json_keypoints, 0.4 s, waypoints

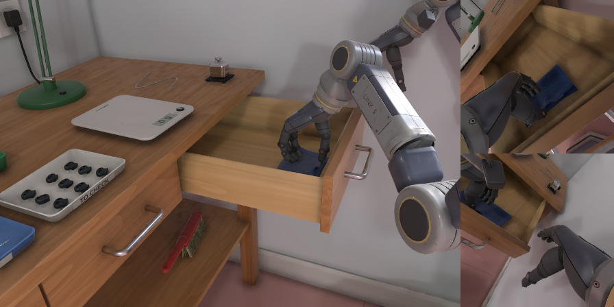R 356 -349 813, 0 0 -100, 100 0 0, 96, tips 15 -12 123, 21 106 124, 4 106 125, -13 107 122, -28 104 102. L 452 -140 719, -13 1 -99, -98 16 13, 39, tips 15 -20 125, 21 -74 125, 4 -74 125, -12 -74 122, -28 -76 109. Camera 259 604 1160, 40 -77 -49, -90 -43 -6
{"right": {"points": [356.4, -349.1, 933.3, 298.1, -348.8, 813.4, 414.1, -348.9, 813.1], "thumb": [14.9, -12.0, 123.1], "index": [21.1, 105.6, 124.2], "middle": [3.9, 106.3, 125.3], "ring": [-12.6, 106.7, 121.6], "little": [-28.2, 104.3, 102.2]}, "left": {"points": [467.1, -141.5, 838.3, 422.9, -135.2, 723.1, 480.6, -144.4, 715.5], "thumb": [15.1, -19.9, 124.6], "index": [21.1, -73.8, 125.2], "middle": [4.0, -73.9, 125.2], "ring": [-12.3, -74.3, 121.7], "little": [-27.6, -76.4, 109.5]}}

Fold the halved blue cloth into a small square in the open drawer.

{"right": {"points": [356.4, -349.0, 933.2, 298.2, -348.9, 813.3, 414.2, -348.9, 813.1]}, "left": {"points": [468.7, -139.8, 840.2, 432.8, -119.4, 723.6, 482.0, -153.4, 717.9], "thumb": [15.3, -18.9, 124.7], "index": [21.1, -74.5, 125.2], "middle": [4.0, -74.5, 125.2], "ring": [-12.3, -75.0, 121.7], "little": [-27.7, -76.9, 109.5]}}
